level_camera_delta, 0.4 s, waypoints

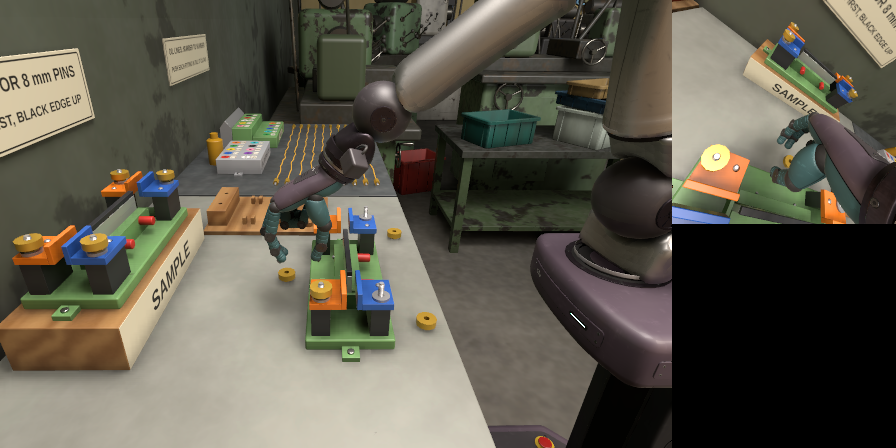R -53 313 541, 1 100 0, -99 1 11, 36, tips 15 22 124, 24 72 126, 6 73 125, -10 40 66, -22 39 60. Base. Camera 408, 0 44 90, 100 -1 0

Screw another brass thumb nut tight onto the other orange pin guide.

R488513528500439501501t500500500i500500500m500501500r500500500l500500500 B500500500
